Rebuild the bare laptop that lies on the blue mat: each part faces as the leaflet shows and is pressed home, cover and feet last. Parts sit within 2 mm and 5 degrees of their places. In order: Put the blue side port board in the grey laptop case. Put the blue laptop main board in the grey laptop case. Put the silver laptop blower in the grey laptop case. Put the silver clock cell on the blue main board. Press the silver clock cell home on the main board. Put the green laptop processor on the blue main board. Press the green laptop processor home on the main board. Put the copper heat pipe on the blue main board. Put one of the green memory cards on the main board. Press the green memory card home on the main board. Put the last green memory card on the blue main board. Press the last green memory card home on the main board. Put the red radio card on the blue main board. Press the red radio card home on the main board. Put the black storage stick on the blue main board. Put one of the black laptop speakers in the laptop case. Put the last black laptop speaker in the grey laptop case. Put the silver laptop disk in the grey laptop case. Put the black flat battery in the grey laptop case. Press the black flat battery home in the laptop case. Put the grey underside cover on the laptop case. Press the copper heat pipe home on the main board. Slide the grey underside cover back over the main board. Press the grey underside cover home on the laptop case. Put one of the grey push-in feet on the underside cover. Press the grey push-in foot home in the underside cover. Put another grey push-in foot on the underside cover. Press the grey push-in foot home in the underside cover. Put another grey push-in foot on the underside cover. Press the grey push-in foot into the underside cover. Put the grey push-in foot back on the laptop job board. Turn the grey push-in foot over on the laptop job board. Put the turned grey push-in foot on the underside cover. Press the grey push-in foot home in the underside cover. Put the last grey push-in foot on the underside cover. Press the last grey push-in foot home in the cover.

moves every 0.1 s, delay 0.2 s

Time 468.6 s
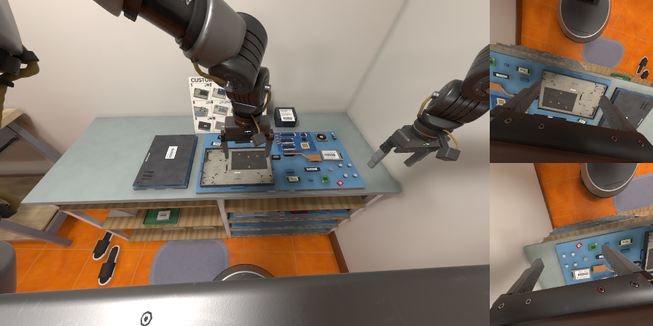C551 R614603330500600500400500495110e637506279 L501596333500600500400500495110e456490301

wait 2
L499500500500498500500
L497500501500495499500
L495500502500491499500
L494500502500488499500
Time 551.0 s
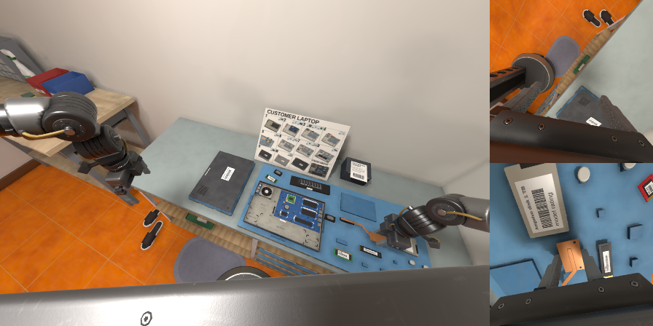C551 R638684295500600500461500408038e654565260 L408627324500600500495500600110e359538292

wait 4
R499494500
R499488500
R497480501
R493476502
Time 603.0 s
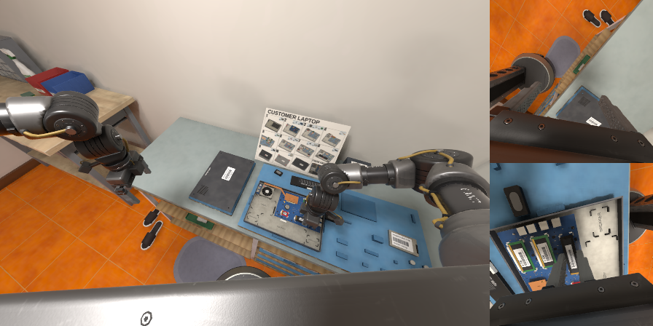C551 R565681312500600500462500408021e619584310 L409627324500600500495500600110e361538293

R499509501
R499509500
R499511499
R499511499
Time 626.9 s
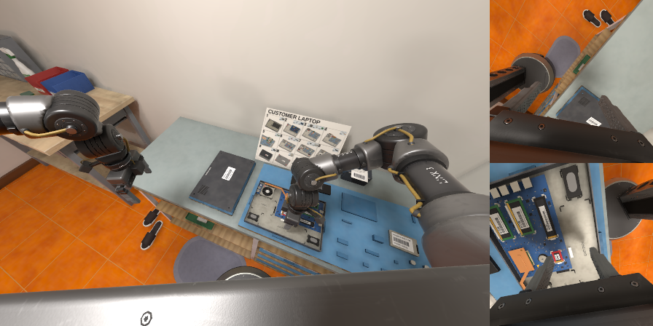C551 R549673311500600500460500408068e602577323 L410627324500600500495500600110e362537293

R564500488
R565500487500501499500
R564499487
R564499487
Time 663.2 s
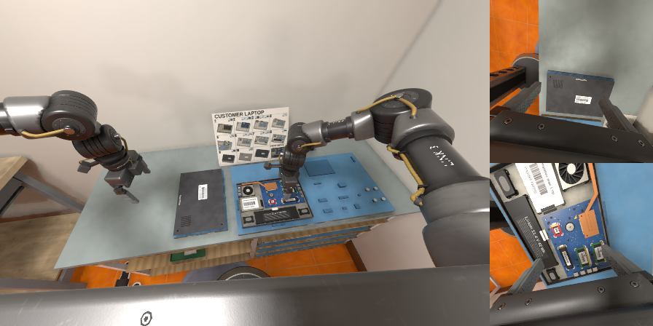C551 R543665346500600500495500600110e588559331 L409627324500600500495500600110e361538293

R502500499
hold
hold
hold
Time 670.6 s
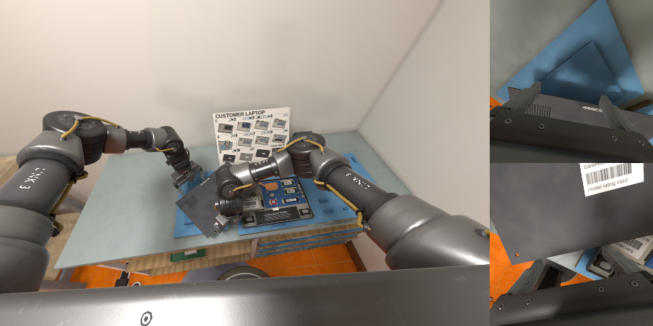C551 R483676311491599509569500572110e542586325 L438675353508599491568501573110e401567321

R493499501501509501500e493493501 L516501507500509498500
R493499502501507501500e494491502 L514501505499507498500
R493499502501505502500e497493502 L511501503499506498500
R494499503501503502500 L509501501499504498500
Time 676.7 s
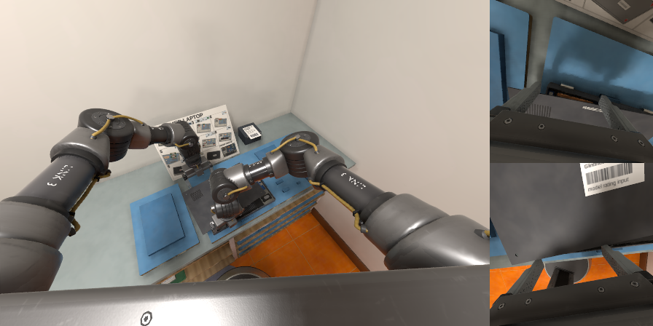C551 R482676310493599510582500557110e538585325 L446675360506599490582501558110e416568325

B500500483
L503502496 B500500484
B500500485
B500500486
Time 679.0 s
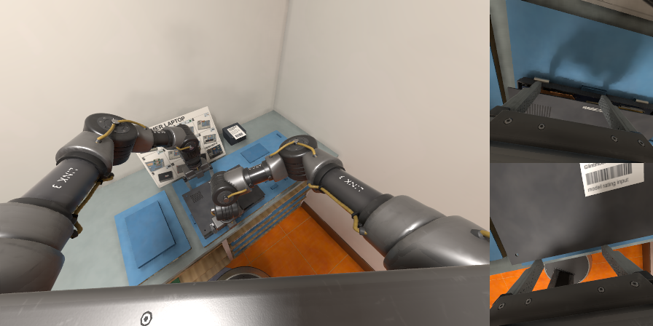C551 R481680310493599510582500557110e537587324 L445679359506599490581501558110e416571324

hold
R496499503
hold
hold
hold
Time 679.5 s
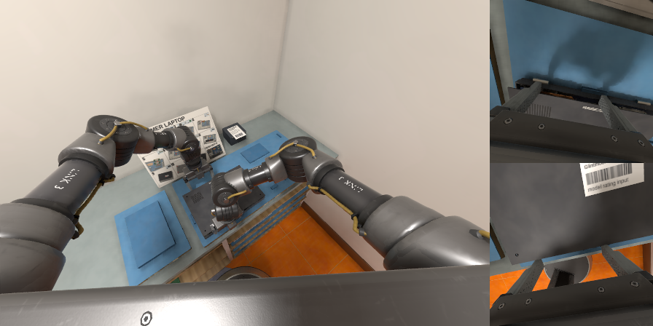C551 R481681310493599510582500557110e537588323 L445680359506599490582501558110e416572324

R495499503501499501500 L503502496
R495500503 L503503496
R495501503 L503504496
R496502503501499501500 L503505496
R496502503 L503505496498499498500
R496502503 L503505495
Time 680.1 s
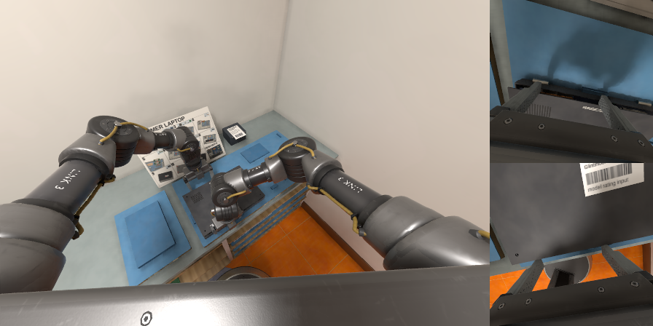C551 R481681310493599510582500557110e537588323 L445681359506599490582501558110e416573324

R496502503501499501500 L503505496
R496502503 L504505496499500498500e499508497
R496502503 L504504496e499509498
R496502503 L503504496
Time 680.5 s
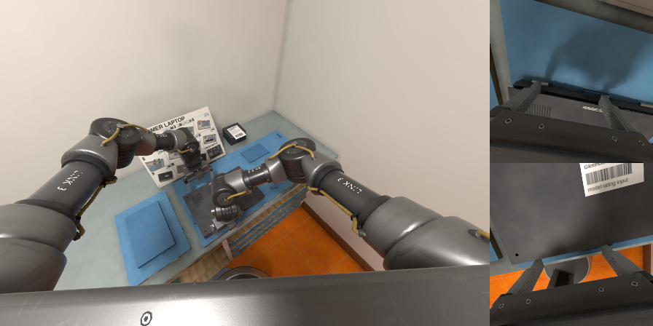C551 R481683310493599510582500558110e537589323 L445683359507599489581501558110e417574324

R496502503
R496501503 L503503496
hold
R497500502 L503502497
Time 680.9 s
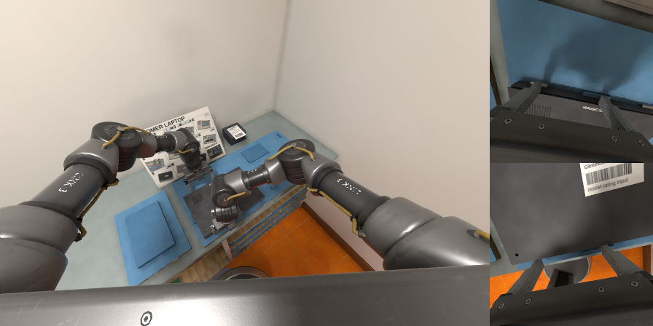C551 R481684310494599510582500557110e537590322 L445684359507599489581501558110e417576323

R498499501 L502502499
R498499500 L501502500
R499499499 L499501501
R500500497 L498501502
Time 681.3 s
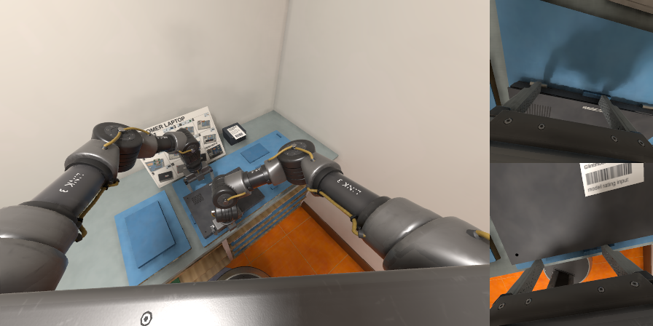C551 R481684310493599510582500557110e537590322 L445684359508599489581500558110e417577323

R501500497 L497501503
R501500497
R500500499
L499500500
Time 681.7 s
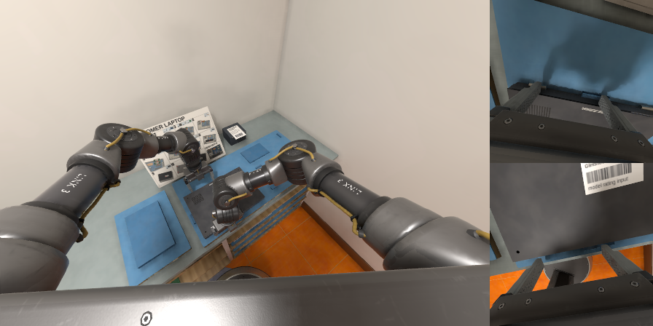C551 R482684309492599511582500558110e538590322 L445685360508599488581500558110e418577323

hold
hold
R499498500 L499498500
R499496500 L499496500
R499495500 L499494500
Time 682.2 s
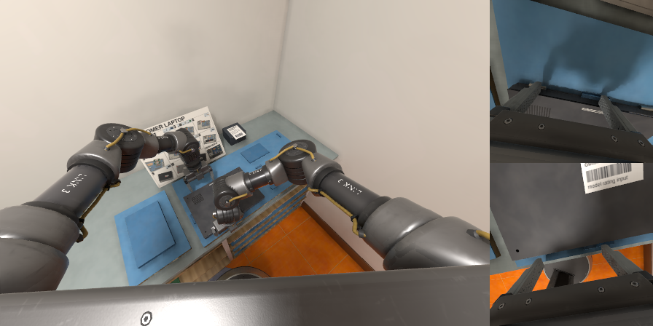C551 R482684309492599511581500558110e538590322 L445684360509599488581500558110e418577323

R500494502 L501494499
R501495510497500497500 L510495499503500502500
R502497519493500495500 L519496498507500505500
R503500524492500495500 L524498497509500506500
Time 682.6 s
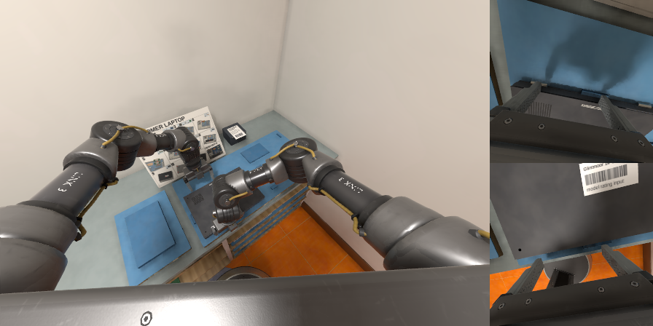C551 R482681309493599511581500558110e538589323 L445682360508599489581500558110e417576323

R504502522493500496500 L522501498508500506500
R502504513496500497500 L513504499
R500506505 L505506499
R498507500 L498506499
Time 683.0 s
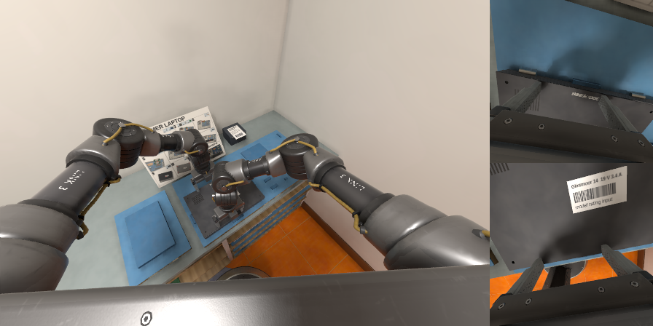C551 R484682318499600501581500558110e538586324 L454682359500600499581500558110e419574324

R497507500 L498507499
R497507500 L498509500
R498508501 L498511500
R498509501
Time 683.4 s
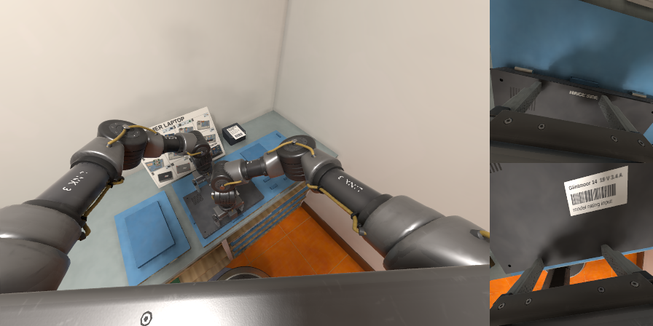C551 R483683319500600500581500558109e535587324 L454683360499600500581500558110e420575325

hold
hold
R498505501 L498508500
R498503501 L498505500
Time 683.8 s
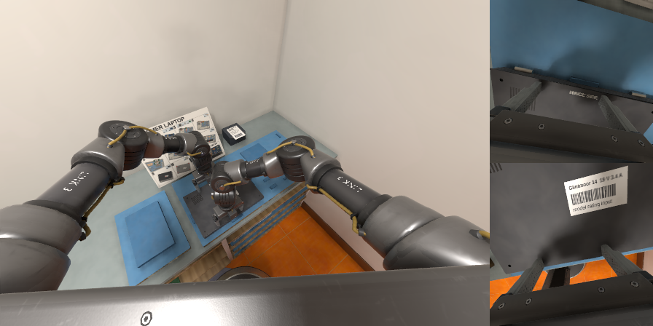C551 R482684319499600501581500558109e534587324 L453683360499600501581500558110e419576325

L497504500
R498503500
L497504499500499500500
R499503500500499500500
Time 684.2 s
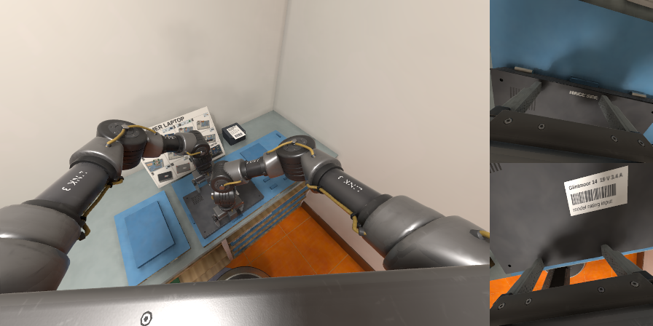C551 R482683318500600500581500558109e535587324 L454682359500600500581500558110e419575324

L497504498
L497504498500499499500
R500503500500499499500
L497504498
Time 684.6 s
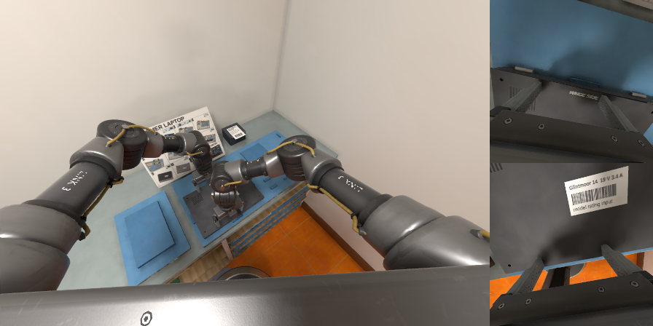C551 R483683318499600500581500559110e535587324 L454683359499600500581500559109e420575324

hold
hold
R500505500 L497506498
R499506500 L497508498
R499507500 L497510498
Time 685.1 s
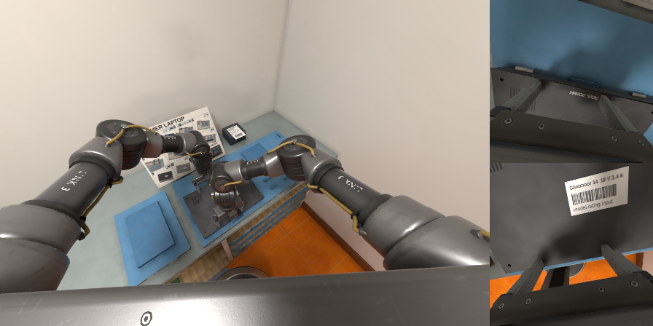C551 R483683318500600500581500559110e535587324 L454683359499600500581500559109e419575324

R499508500 L498511498
hold
hold
R499505500 L497507498
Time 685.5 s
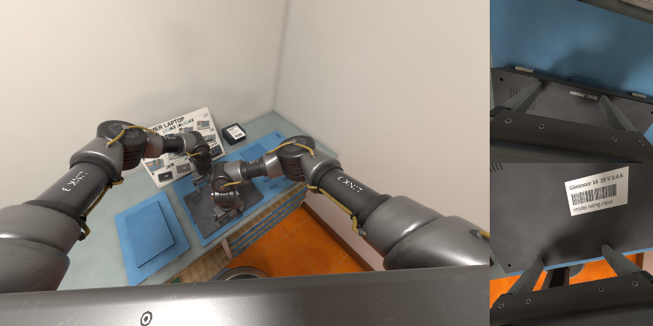C551 R482684319499600501581500559110e534587324 L453683360499600501581500559109e419576325

R500502501 L498504498
L498503498499499499500
R500502501500499500500
R500502500500498500500 L498503497
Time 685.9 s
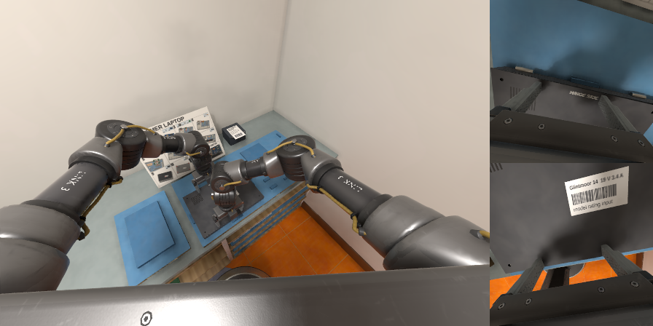C551 R483683318500600500581500559110e535587323 L454682359499600501581500559109e419575324

L498503497500498499500
R501503500
R501503501500498499500 L499503498500498499500
L499503497
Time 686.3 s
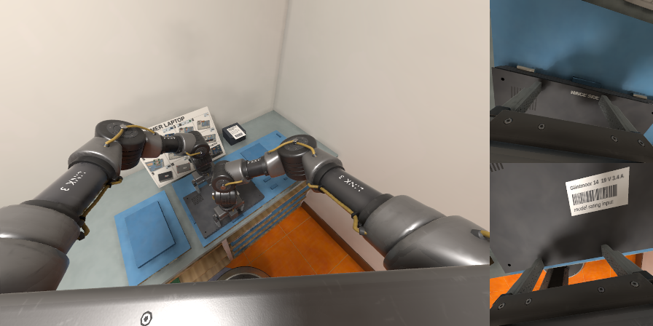C551 R483683318500600500580500560110e536587324 L454682359499600501580500560110e419575324

R501503500500498500500 L499503497499498499500
hold
R501503500
hold
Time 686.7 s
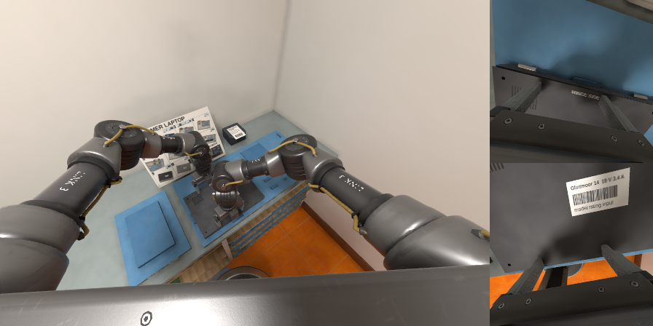C551 R484683318499600500579500562110e537587324 L454683358500600500579500562110e419575324

hold
R501501500 L500501499
R501500500 L500500499
R500498500 L500498500
R499496499 L498496501
R497496490503501502500 L490496504497501498500
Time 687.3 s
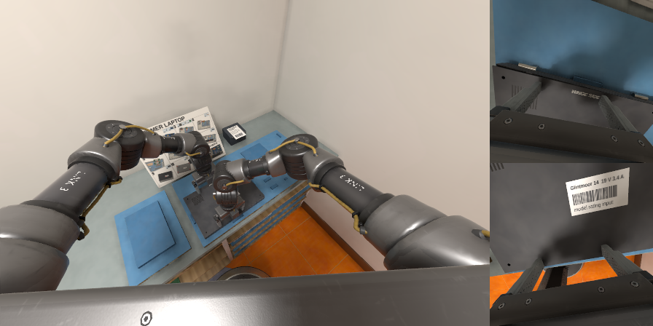C551 R484683318499600500579500562110e538586324 L454682357500600500578500562110e419575324

R494497481506503504500 L481498506494503495500
R493499476508504506500 L475500508493504494500
R493500477508504506500 L476502508493504494500
R495501485 L484502505495502496500
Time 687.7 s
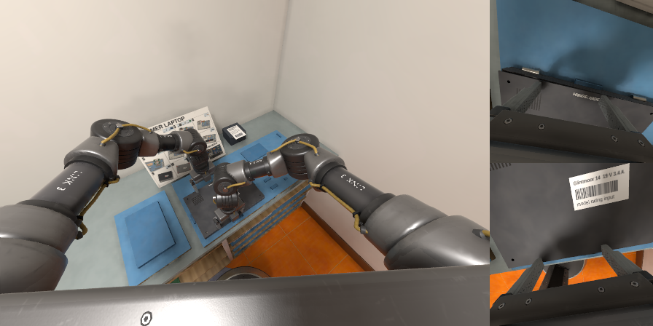C551 R483681315497600504580500560110e538587324 L451681359503600496579501561110e417574324

L493501502
hold
R500501500
hold
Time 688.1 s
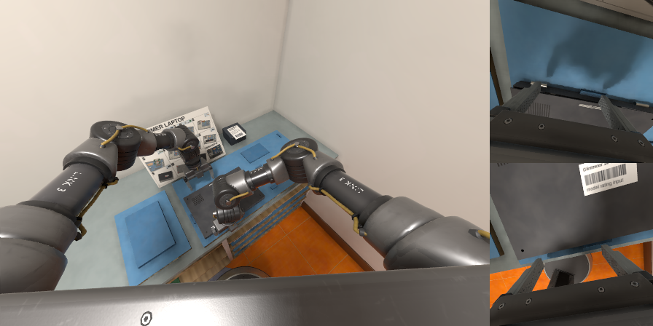C551 R482681308492599511582500558110e539589323 L445681361508599489581500558110e417575323

hold
R499500500
R499502500 L499502499
R500505500500499500500 L498505497500499500500
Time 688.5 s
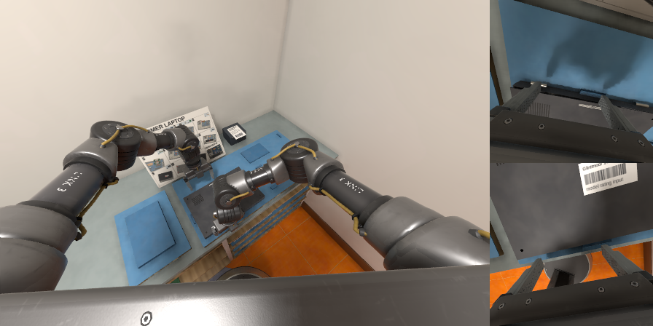C551 R482681308492599511582500558110e539589323 L445681361508599489581500558110e417575323

R500507500 L499507497
R499507501500499500500 L499507498
R499505501 L500505499
R500504501 L500504499
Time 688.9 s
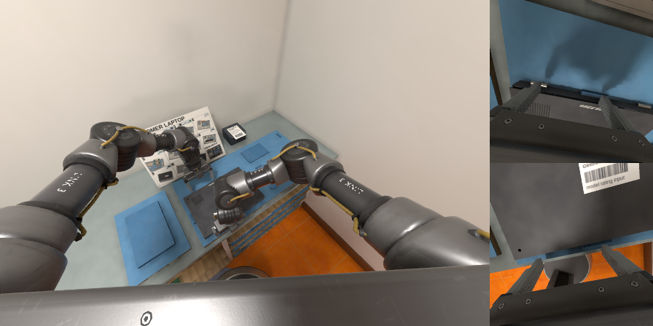C551 R482683308492599511581500558110e539590323 L445683360508599489581500559110e416576323

R499502501 L501502499
R498501502 L501501498
R497500503 L502500497
R496500504 L501500496
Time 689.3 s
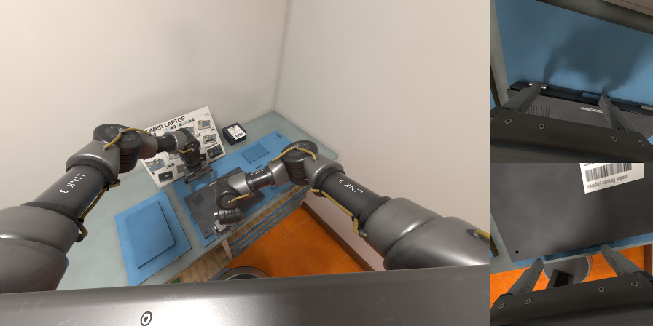C551 R483684309492599511581500559110e539591323 L445684360508599489581500559110e417577323

R496500503 L502500496
R496499503 L502500495
R495499504 L503500494
R495497504 L503499494
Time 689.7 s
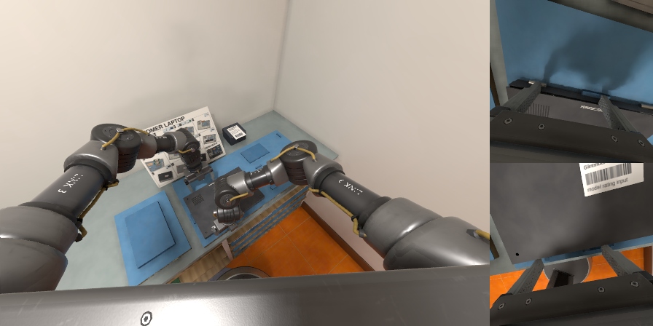C551 R482684309492599511581500559110e538591322 L446684359508599490581500559110e416577323

R495495504 L503498494
R495493504 L503496494
R496492505 L503496495
R496493505 L504496495
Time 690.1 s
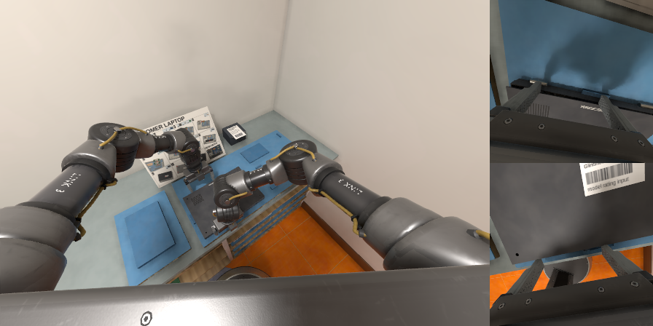C551 R482684309493599509581501559110e538590322 L445683359507599490580500559110e415576323

R497495505 L504497495
hold
hold
hold
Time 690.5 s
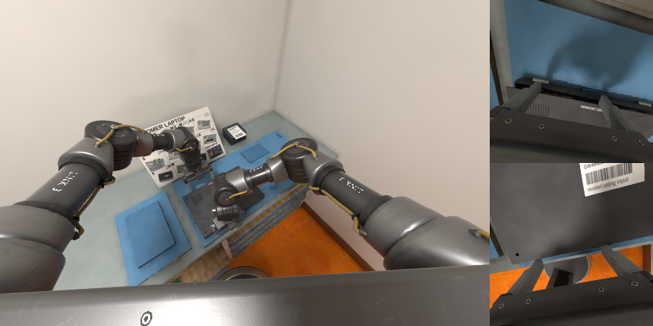C551 R482682309493599509581500559110e539589323 L446681359507599490580500559110e415575323

hold
R498499502 L506502492
R500499499 L508502489
R504499493 L513501483
R508499488 L516501478498501498500e497498500
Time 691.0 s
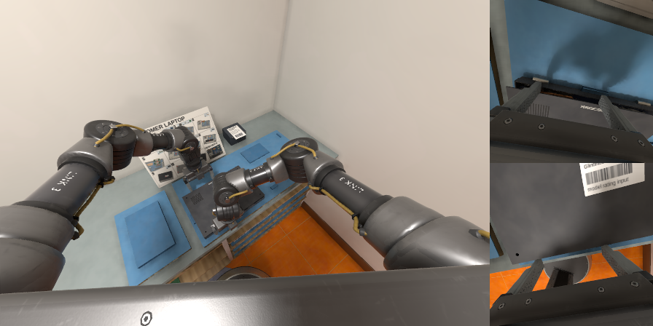C551 R482681309493599509581501559110e538589323 L446681359507599490580500559110e414575323

R512498482 L521501473
R514498480502501500500 L523501471
R514499480e501501500 L523501471498501498500
R512499482e498496501 L520501472
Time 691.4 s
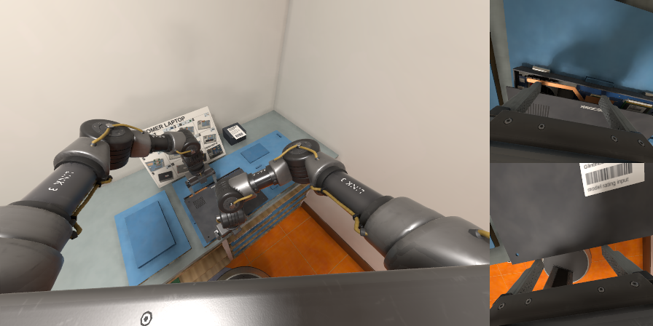C551 R487681303493599509581500559110e541590323 L451681353507599490581500559110e413574323

R509499486e496493502 L517502476497501498500
R505499491e495493502 L513502481
R501501496e497497501 L509504487498501498500
R499503500e500500500 L506505490
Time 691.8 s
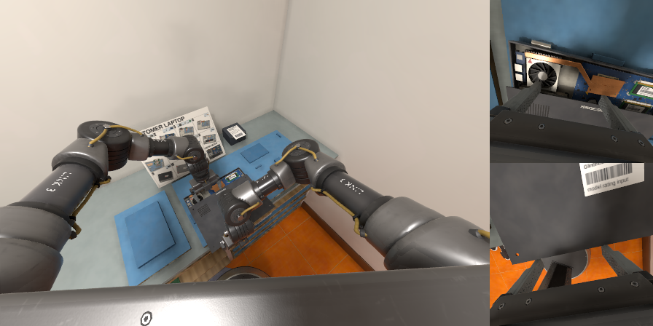C551 R492681294493599509582500558110e540590323 L457681344507599490581500559110e411575322

R497504503 L505506493
R497504504 L505506494
R497504504 L504505494
R497503504 L504504494
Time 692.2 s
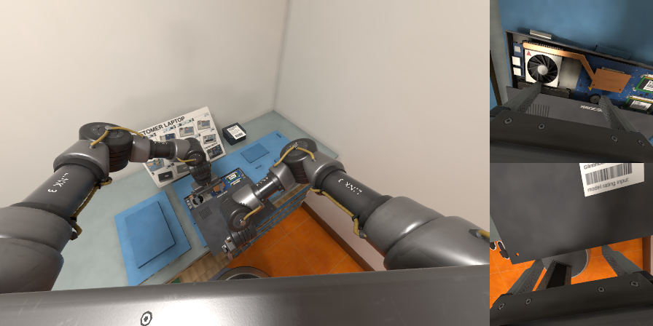C551 R494682292494599509582500558110e539590323 L458682342507599490581500558110e412576322

R497502505 L504503495
hold
R497500504 L503502496
R498500502 L502502497
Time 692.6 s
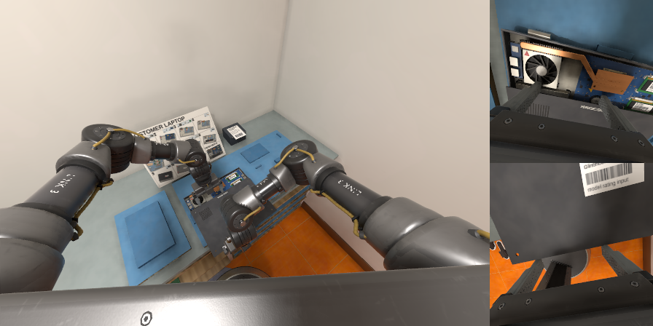C551 R494684292494599509582500558110e540591323 L458684342507599490581500558110e412577322

R498500501 L501501498
R499499500 L500500499
R500499499 L498500501
R501499498 L498499502
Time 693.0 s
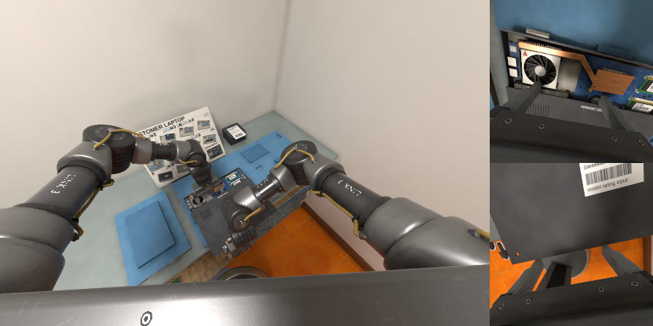C551 R494684292493599510582500558110e540591323 L459684342508599490581500558110e412577322

L498497502
R500500499 L498494502500500500470
L493491503501500501500
L488491506503500502460
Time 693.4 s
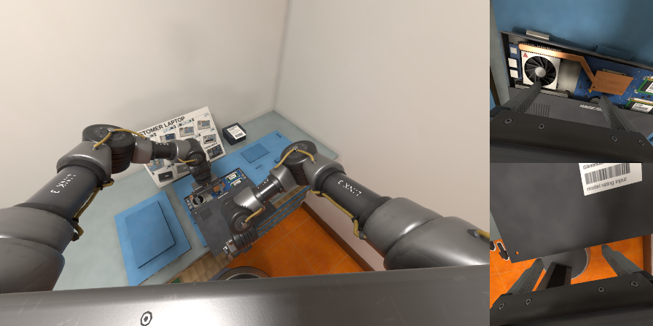C551 R495683291493599511582500558110e540592323 L458683342508599489581500558110e412577322

L482493510505500503460
L479496512506500504460
L479498512506500505460
L483500509505500504460
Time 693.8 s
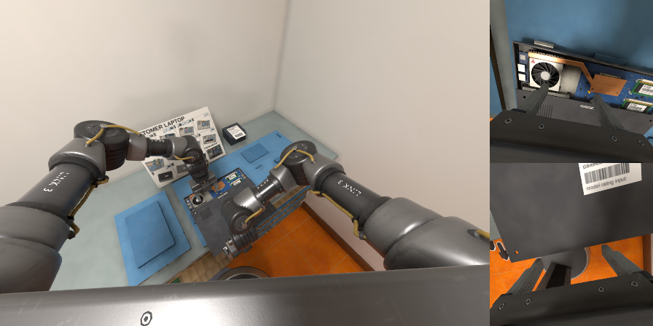C551 R494683291493599511582500558110e539592323 L454680344506600492582500558076e409574322

L488500506504500503460
L493500504502500501468
L497500502
hold
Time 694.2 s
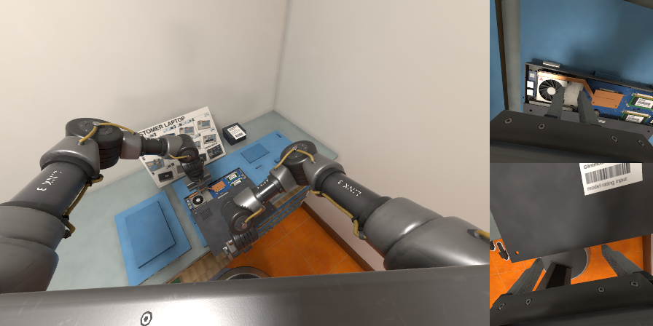C551 R495683291493599511582499558110e540591323 L448679348500600499582500558018e407572322

hold
L494502494
L488504489
L484506485
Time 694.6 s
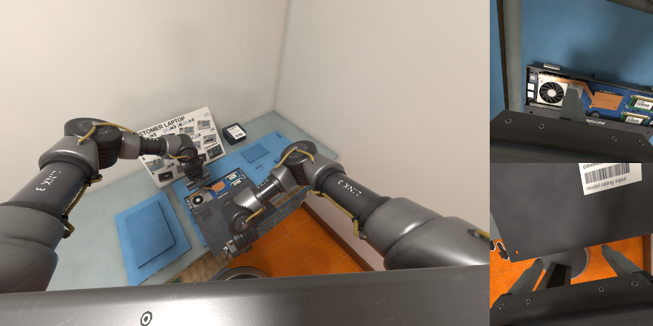C551 R495683291493599511582500558110e540592323 L447679349500600500582500558000e407572322

L483508486
L486510489500500500500e493502497
L491510495e497502498
L497507499
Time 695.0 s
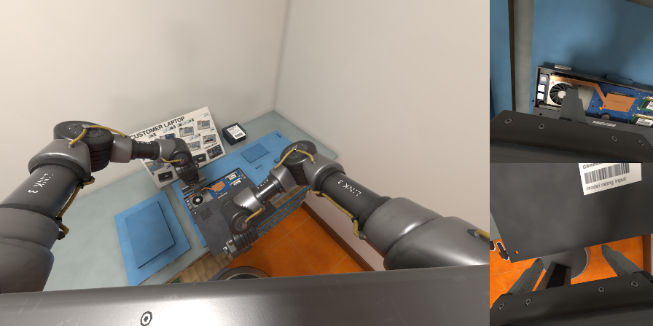C551 R494683291493599511582499558110e539592323 L442681344500600500582500558000e401573320

L499505501
R501500500 L500502502
L499501502
L497500503
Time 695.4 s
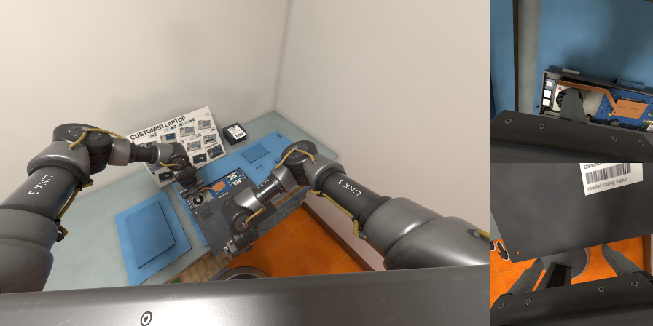C551 R495684291493599511582499558110e541592323 L441684343500600500582500558000e401574319

L496500503
L496500503
L497501502
hold
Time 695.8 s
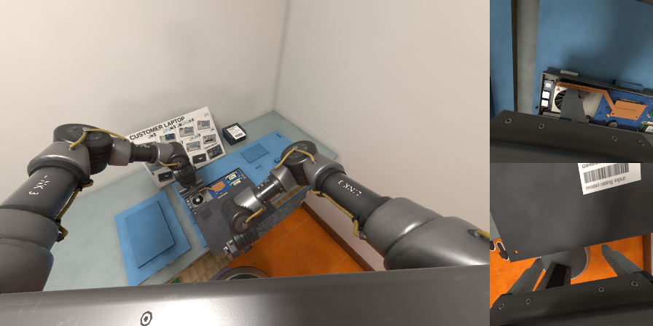C551 R495684291493599511582500558110e539592323 L439684344500600500582500558000e400574319

hold
hold
L501499499
L503496499
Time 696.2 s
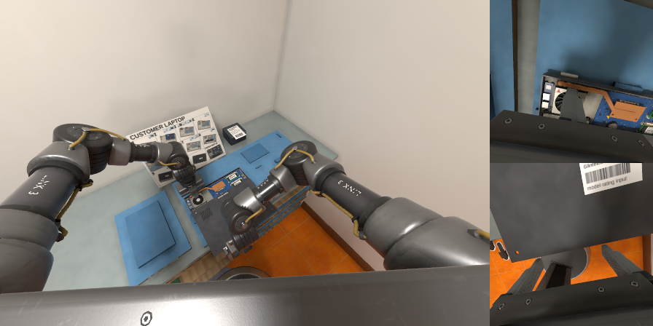C551 R495684291493599511582499558110e540592323 L439684344500600500582500558000e401574319

L506493500
L517491507
L529492514
L540495522
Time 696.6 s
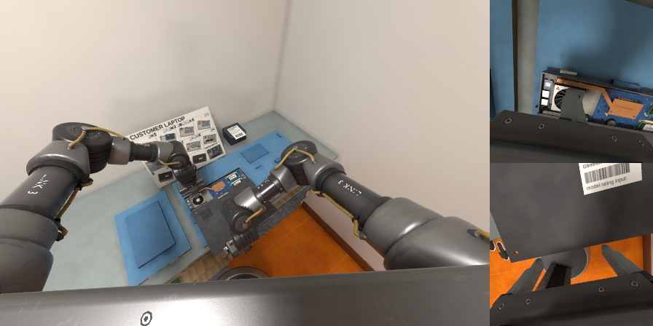C551 R495684291493599511582499558110e540592323 L441683344500600500581500558000e401573319

L544498525
L540501523
L533502520
L522503515
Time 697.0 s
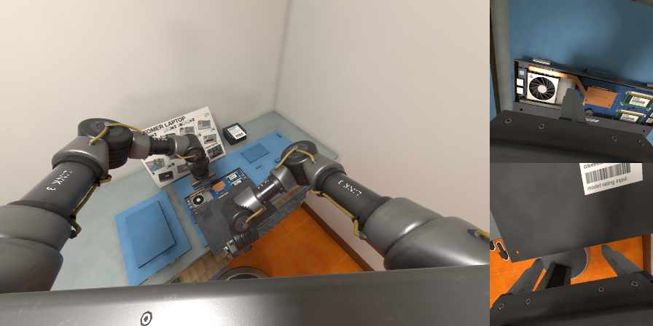C551 R495684291493599511582499558110e541592323 L455680352500600500582500558000e416573324

L513503510
L504503504
hold
hold
